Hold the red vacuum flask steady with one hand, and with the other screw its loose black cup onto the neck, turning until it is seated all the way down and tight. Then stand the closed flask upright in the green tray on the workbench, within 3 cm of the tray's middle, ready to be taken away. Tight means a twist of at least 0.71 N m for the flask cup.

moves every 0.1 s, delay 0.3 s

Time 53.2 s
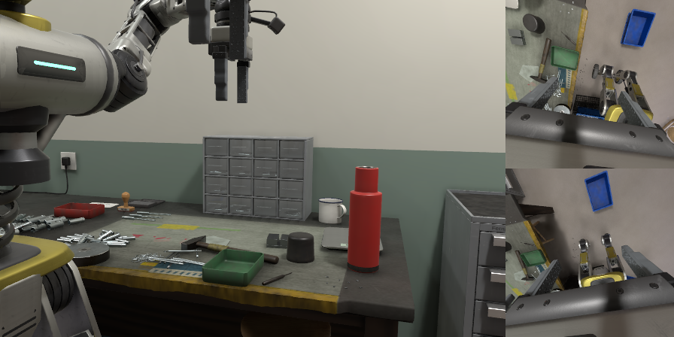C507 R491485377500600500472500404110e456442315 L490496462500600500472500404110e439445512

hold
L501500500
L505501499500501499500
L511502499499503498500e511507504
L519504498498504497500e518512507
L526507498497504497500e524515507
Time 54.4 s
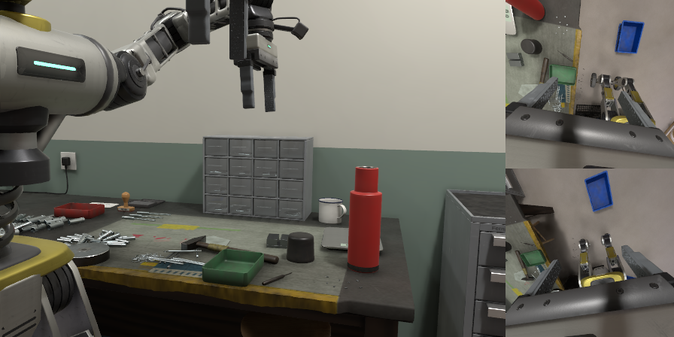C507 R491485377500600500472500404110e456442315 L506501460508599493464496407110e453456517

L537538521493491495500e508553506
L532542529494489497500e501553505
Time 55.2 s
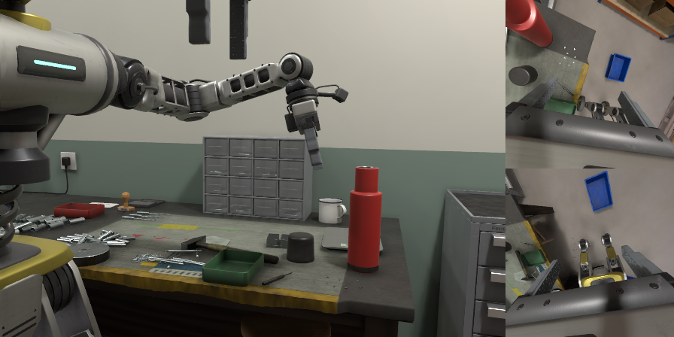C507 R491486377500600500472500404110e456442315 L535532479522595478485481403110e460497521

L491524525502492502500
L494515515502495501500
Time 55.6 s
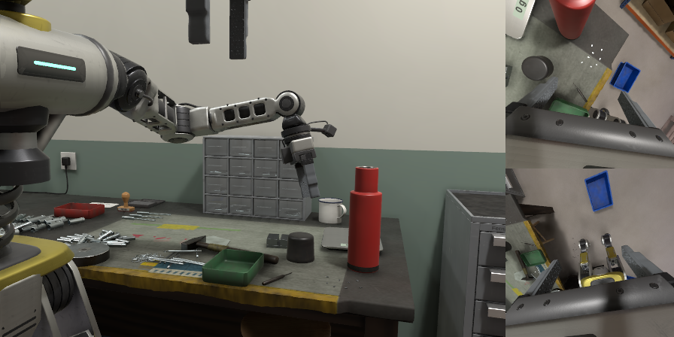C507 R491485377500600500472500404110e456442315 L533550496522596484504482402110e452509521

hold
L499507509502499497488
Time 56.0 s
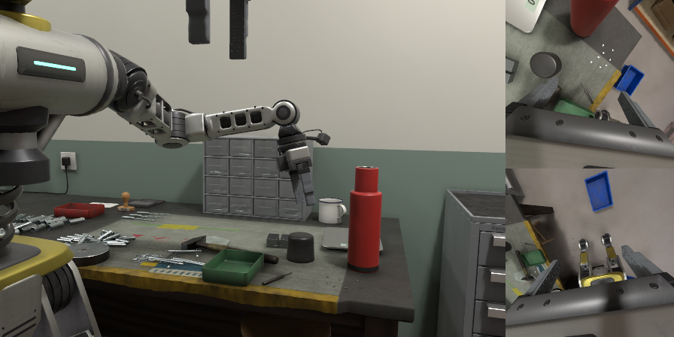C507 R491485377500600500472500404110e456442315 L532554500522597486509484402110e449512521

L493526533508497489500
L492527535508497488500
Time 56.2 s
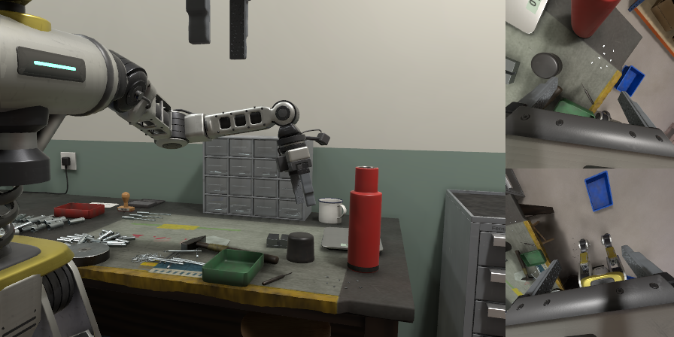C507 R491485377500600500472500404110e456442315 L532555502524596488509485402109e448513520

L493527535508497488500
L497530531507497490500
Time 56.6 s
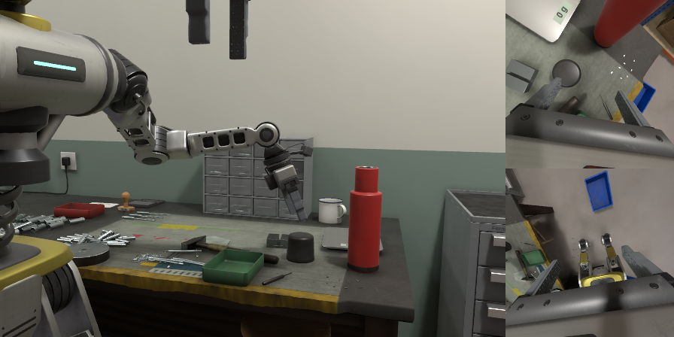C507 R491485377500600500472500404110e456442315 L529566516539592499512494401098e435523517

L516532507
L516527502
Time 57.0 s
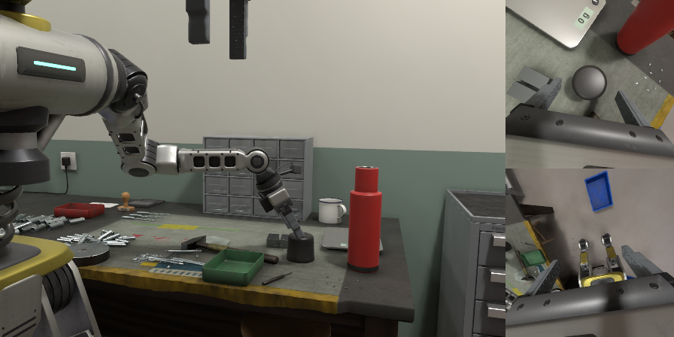C507 R491485377500600500472500404110e456442315 L530580526549587507514500401098e431529513

L505507501
L502503500e503498501
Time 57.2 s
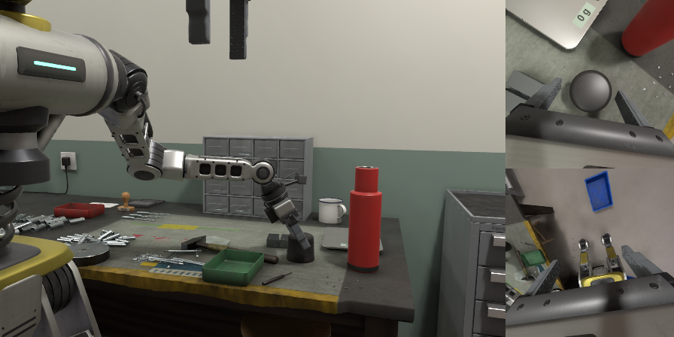C507 R491485377500600500472500404110e456442315 L534587527549587507514500401098e436531512

hold
L500500500
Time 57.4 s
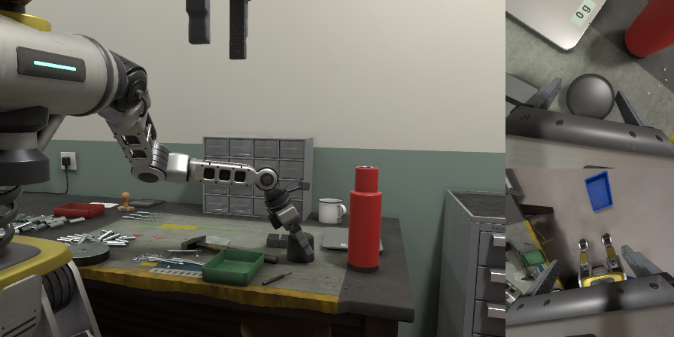C507 R491485377500600500472500404110e456442315 L535590527549587507514500401098e438532511

hold
L500500500500500500460
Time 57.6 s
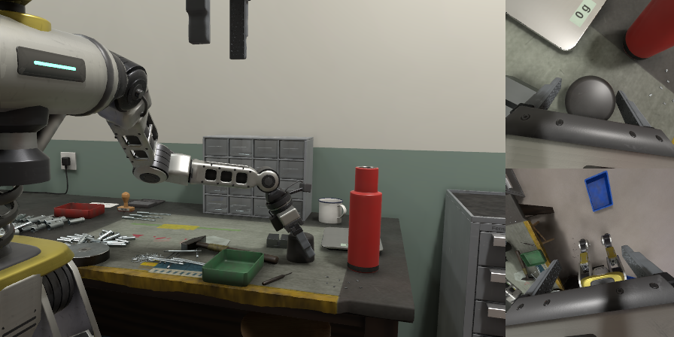C507 R491485377500600500472500404110e456442315 L536591527549587507514500401098e439532511

L500500500500500500460
L500500500500500500460
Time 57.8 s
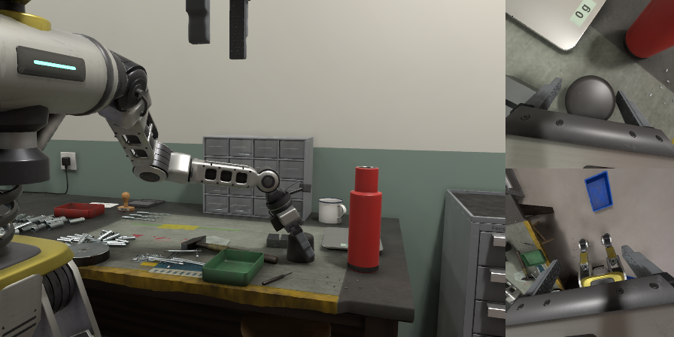C507 R491485377500600500472500404110e456442315 L536591527549587507514500401098e439531511

L500500500500500500490
L500498500500500500490
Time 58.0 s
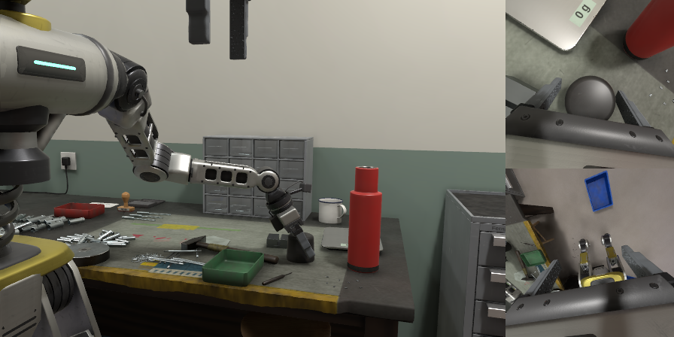C507 R491485377500600500472500404110e456442315 L536591527549587507514500401085e439531512

L500487500500500500490
L500474500
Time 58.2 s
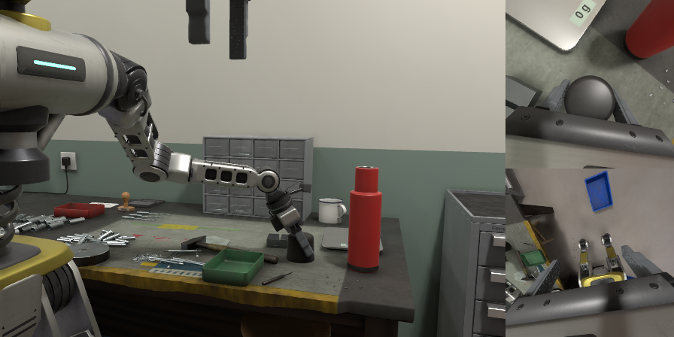C507 R491485377500600500472500404110e456442315 L536591527549587507514500401072e439531511

L501462499500501500500
L503455498500502500500
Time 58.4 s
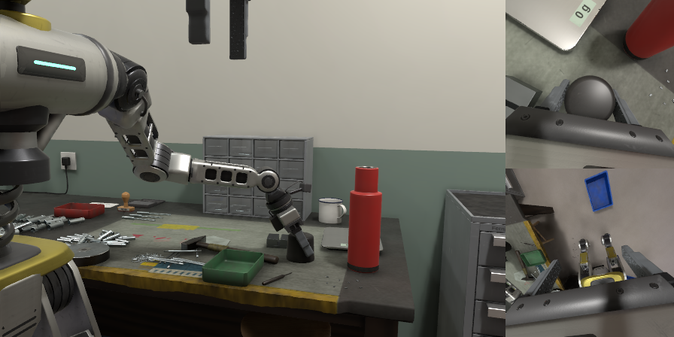C507 R491485377500600500472500404110e456442315 L536591527549587507514500401072e439531512

L506452497500503500500
L509452496500503500500
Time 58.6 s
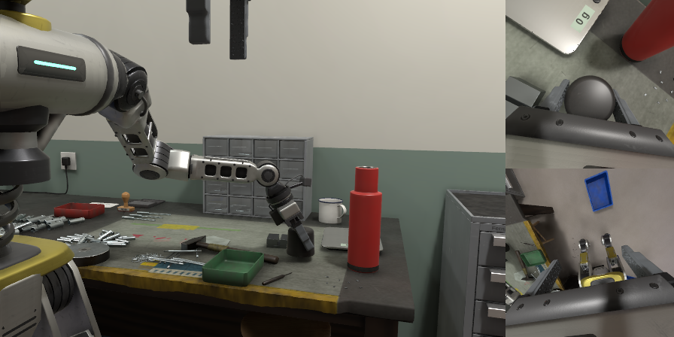C507 R491485377500600500472500404110e456442315 L536585527549587507514500401072e438529513

L511453495500503500500
L512453494500502500500
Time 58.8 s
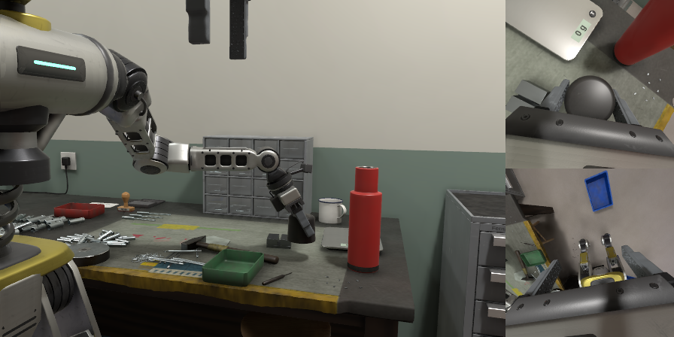C507 R491485377500600500472500404110e456442315 L537575527550587507513500401072e438526515

L513453494500503500500
L513453494500503500500
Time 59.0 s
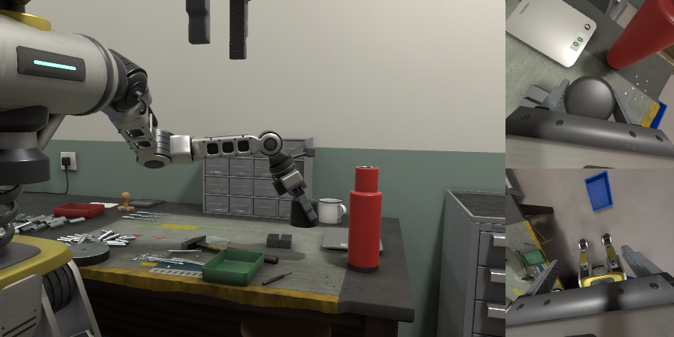C507 R491485377500600500472500404110e456442315 L538564526550587505511500401072e439523517

L513454494500503500500
L515455493500503500500
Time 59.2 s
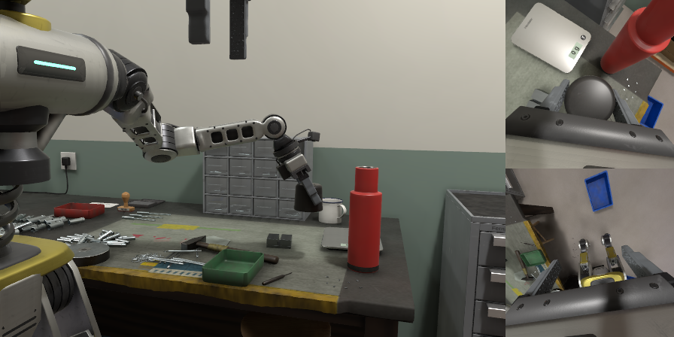C507 R491485377500600500472500404110e456442315 L541554525550587505509500400072e443519518

L520460491500503500500e522464506
L526467488500503500500
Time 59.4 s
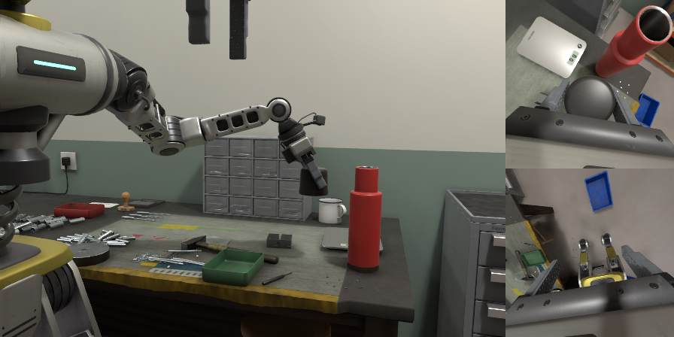C507 R491485377500600500472500404110e456442315 L545541523550587503506500400072e449512520

L532479485500503500500
L536489484
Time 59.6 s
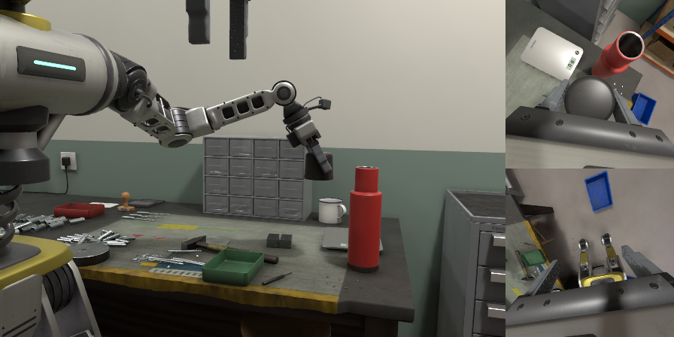C507 R491485377500600500472500404110e456442315 L547533522550587502504500400072e451509521

L537496484500502500500
L535500484
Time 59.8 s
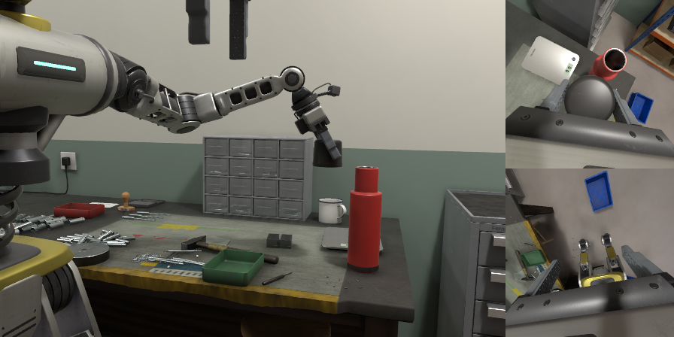C507 R491485377500600500472500404110e456442315 L555525518550587501501500400072e459494522

L528502487500501499500
L519502491499501499500
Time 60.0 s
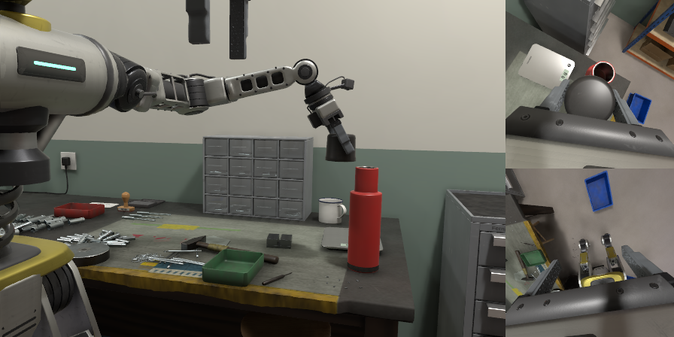C507 R491485377500600500472500404110e456442315 L561523516549587500500500400072e462488521

L509502496
hold
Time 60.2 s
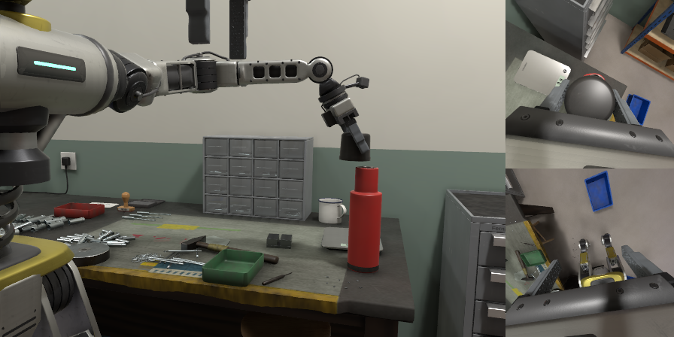C507 R491485377500600500472500404110e456442315 L568523512549587500499500400072e469476517

hold
hold
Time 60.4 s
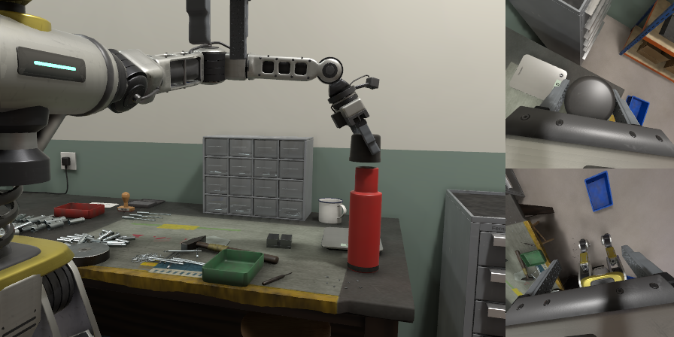C507 R491485377500600500472500404110e456442315 L573523510550587499498500400072e474472514

hold
hold
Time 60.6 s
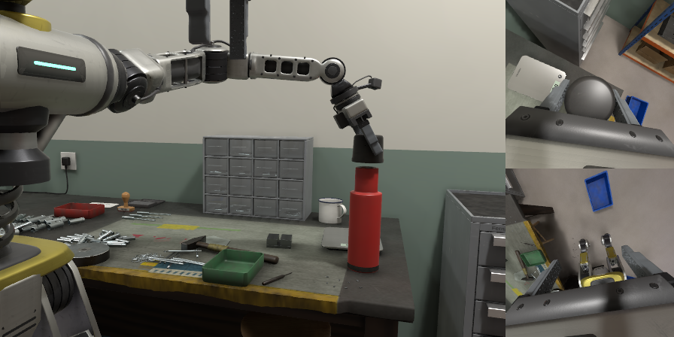C507 R491485377500600500472500404110e456442315 L574524509550587499498500400072e474472514

L499500501
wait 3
L500503500
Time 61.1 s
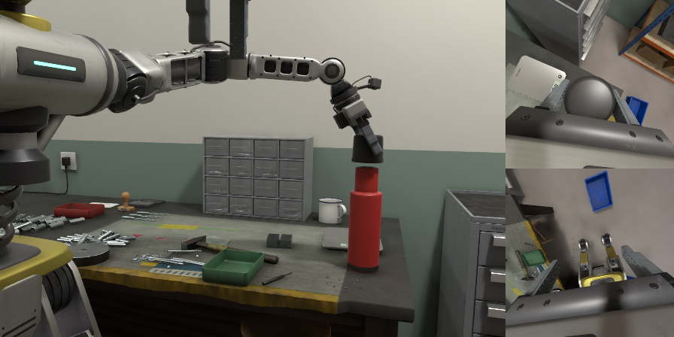C507 R491485377500600500472500404110e456442315 L573524510550587499498500400072e474472514

L500507500
L500514500
L500520500
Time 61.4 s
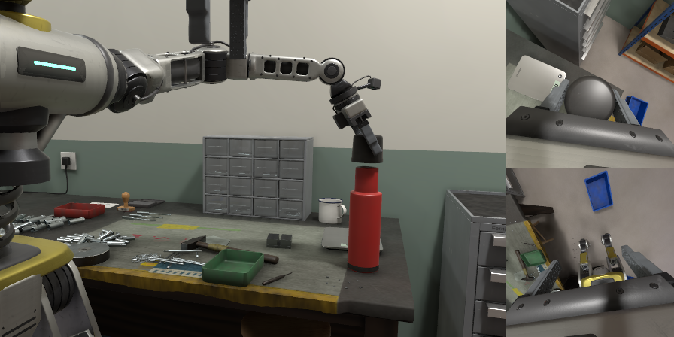C507 R491485377500600500472500404110e456442315 L573524510550587499498500400072e474472514

L500524500
L500524500
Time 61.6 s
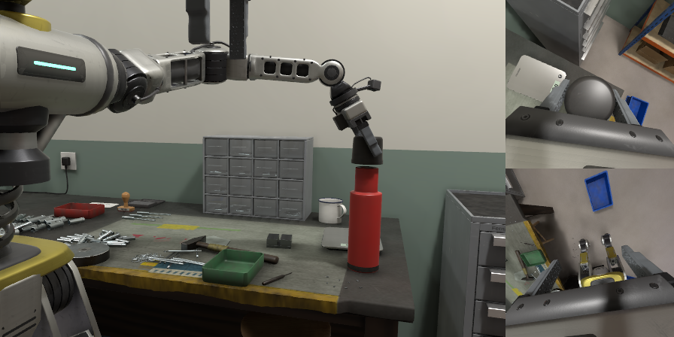C507 R491485377500600500472500404110e456442315 L573526510550587499498500400072e474473514

L499522500
L499518500
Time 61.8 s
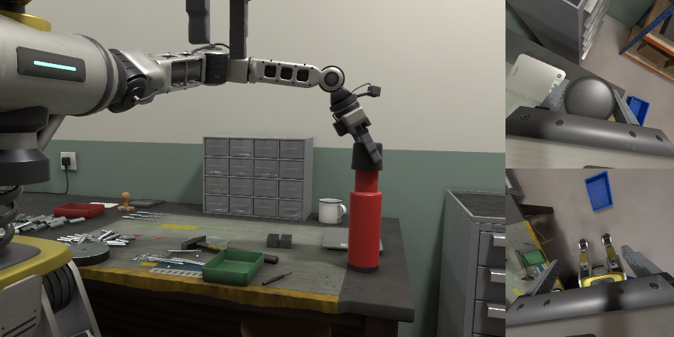C507 R491485377500600500472500404110e456442315 L573530510550587499498500400072e474473514

L500512500
L500506500501500500500
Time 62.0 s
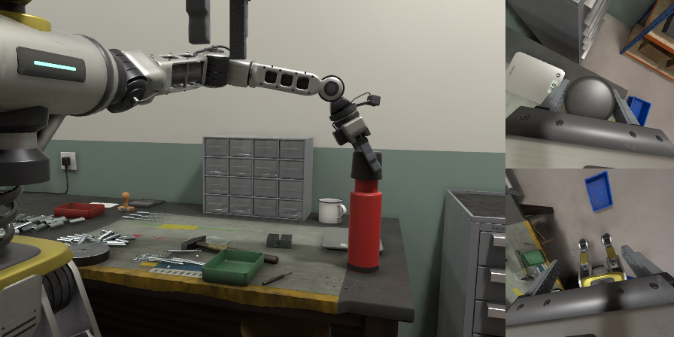C507 R491485377500600500472500404110e456442315 L573535510550587499498500400072e475475514

hold
hold
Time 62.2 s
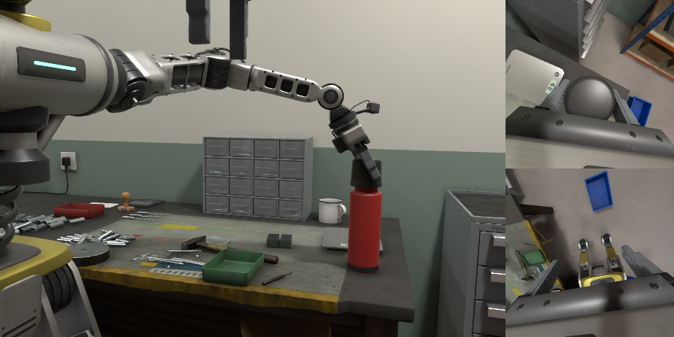C507 R491485377500600500472500404110e456442315 L573539510550587498498499400072e475475514

hold
L500504500500500500539
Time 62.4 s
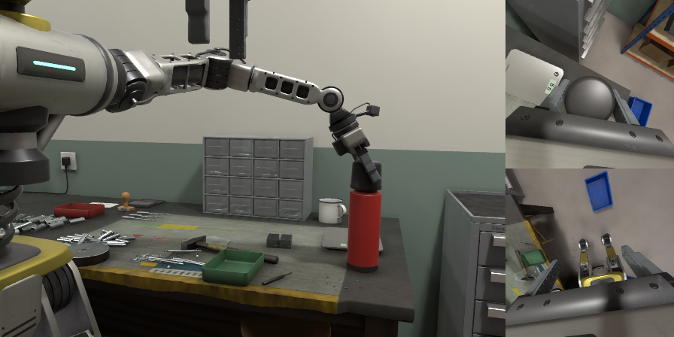C507 R491485377500600500472500404110e456442315 L573540510550586499498500400072e476475513

hold
hold
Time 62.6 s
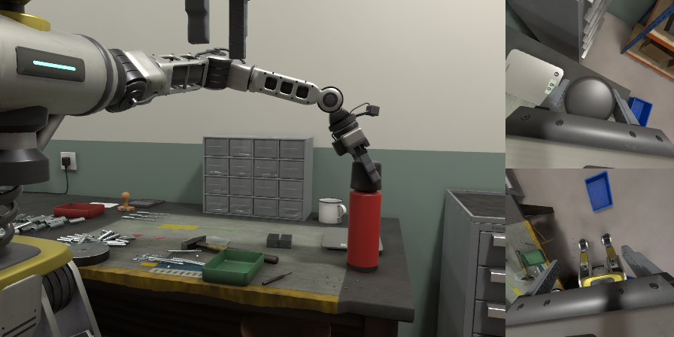C507 R491485377500600500472500404110e456442315 L573540510550586499498500400072e476475514

L501499500
L500499500501500497500
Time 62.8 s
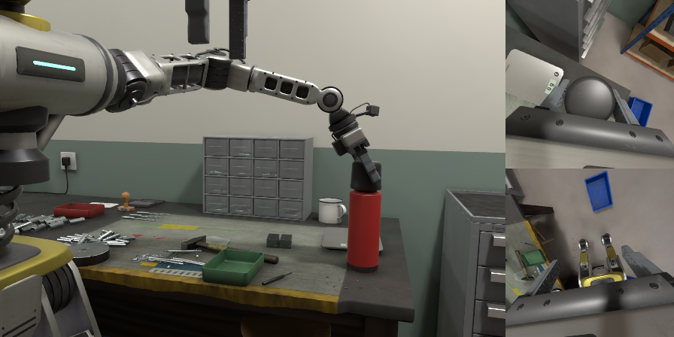C507 R491485377500600500472500404110e456442315 L573540510550586499498500400073e476476514

L500501501500500493500
L499504501500500489500
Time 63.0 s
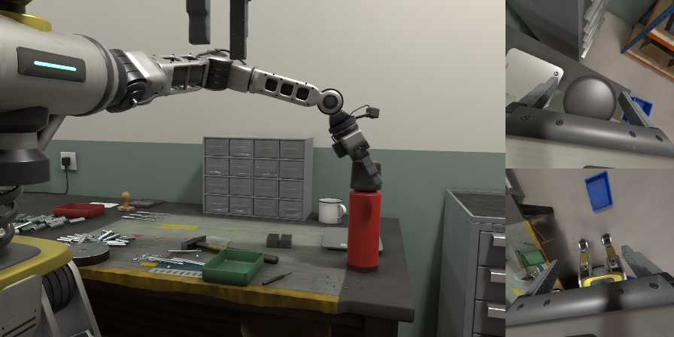C507 R491486377500600500472500404110e456442315 L573541510550587499498500400110e476476514

L499505501500500485500
L500505500500500482500
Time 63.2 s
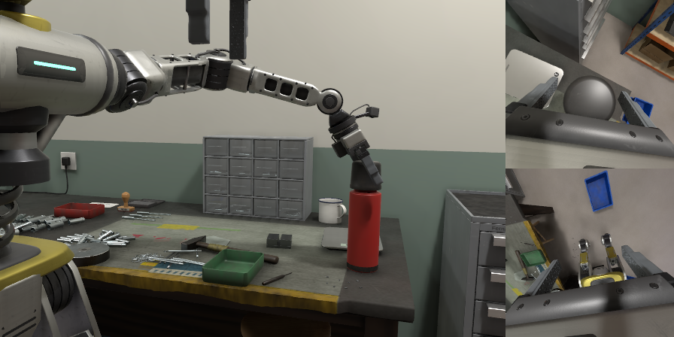C507 R491485377500600500472500404110e456442315 L573541510552586499498500400110e475476514

L499505500499500481500
L499504500499500481500
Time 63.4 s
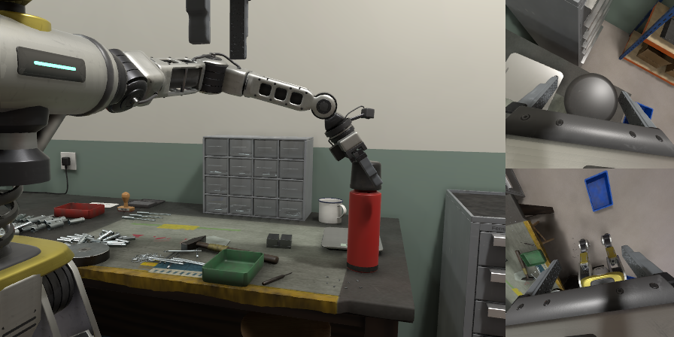C507 R491485377500600500472500404110e456442315 L573542510558581499498500400110e471479516

L499504501500500481500e480524506
L498506501500500481500e481525503
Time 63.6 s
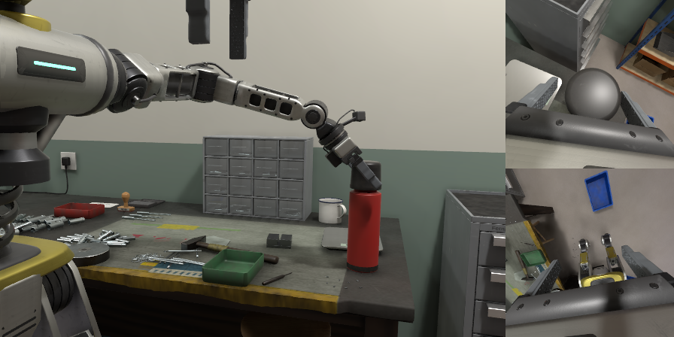C507 R491485377500600500472500404110e456442315 L573543510569573499498501400110e466485520

L497510501500500482500e479541499
L500519500500500484500e482557491
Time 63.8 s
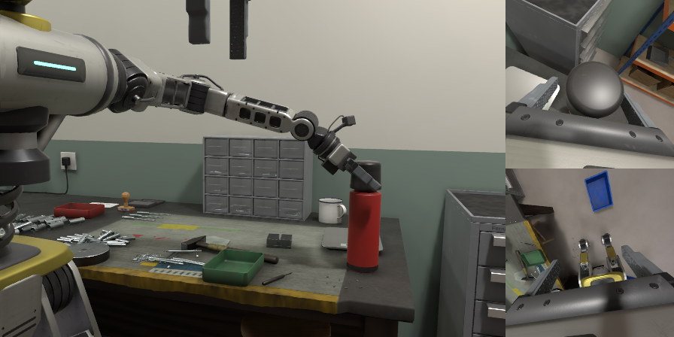C507 R491485377500600500472500404110e456442315 L573544510581559499499500400110e459494522

L502535500500501489500e490560483
L503542499500501494500e497548481
